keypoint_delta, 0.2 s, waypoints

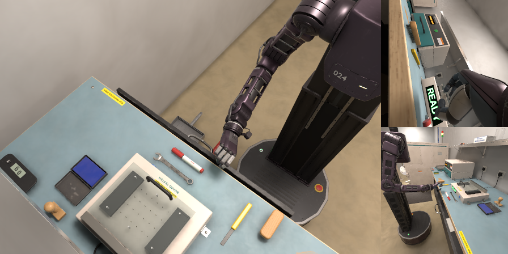R 67 915 374, -62 53 -58, 16 -64 -75, 9, tips 15 24 90, 15 55 91, 5 37 63, -8 34 56, -18 33 50. Camera 1867, -2 87 49, 100 2 0

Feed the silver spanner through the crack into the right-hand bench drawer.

R484486492507523522497517514t500500500i500500500m499500500r499500500l500500501
